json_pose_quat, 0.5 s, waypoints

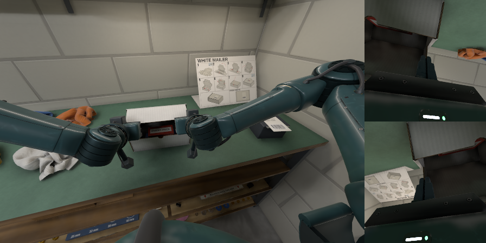R 486 -113 964, 89 -2 -46, 2 100 -1, 2. L 491 103 964, 89 -3 -46, 4 100 1, 2. Base. Camera 114 -18 1245, 78 -16 -61, -20 -98 0
{"right": {"position": [0.486, -0.113, 0.964], "rotation": [0.521, 0.003, 0.853, -0.010], "gripper": 0.002}, "left": {"position": [0.491, 0.103, 0.964], "rotation": [0.522, 0.017, 0.853, -0.007], "gripper": 0.002}, "base": [0.000, 0.000, 0.000]}

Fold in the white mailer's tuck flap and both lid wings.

{"right": {"position": [0.484, -0.115, 0.960], "rotation": [0.537, -0.005, 0.843, -0.009], "gripper": 0.018}, "left": {"position": [0.490, 0.105, 0.958], "rotation": [0.533, 0.024, 0.846, -0.008], "gripper": 0.000}}
